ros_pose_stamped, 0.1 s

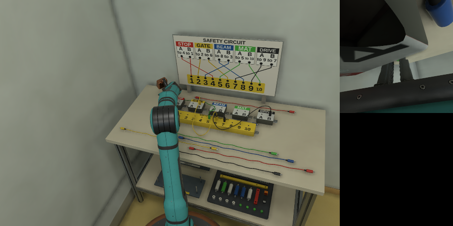R 841 408 21, 43 61 -67, -82 58 0, 13. Base. Camera -440 -353 1150, 66 38 -66, 39 -91 -14
pose: {position: {x: 0.8408, y: 0.4079, z: 0.0212}, orientation: {x: -0.420, y: 0.810, z: 0.187, w: 0.363}}
gripper: {position: 0.0127}
base: {forward: 0.0000, left: 0.0000, turn_left: 0.000}

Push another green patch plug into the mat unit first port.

pose: {position: {x: 0.8275, y: 0.3888, z: 0.0496}, orientation: {x: -0.420, y: 0.810, z: 0.187, w: 0.363}}
gripper: {position: 0.0000}
base: {forward: 0.0001, left: -0.0001, turn_left: 0.000}
